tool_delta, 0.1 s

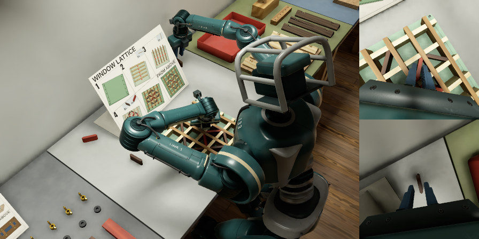R -21 1102 1421, -9 99 10, 77 0 64, 26. L 73 1118 994, -5 90 44, 99 0 13, 14. Base. Camera 1161, -1 74 67, 100 1 0

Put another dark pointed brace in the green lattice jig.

R500500500 L505487476500497496500 B500500500
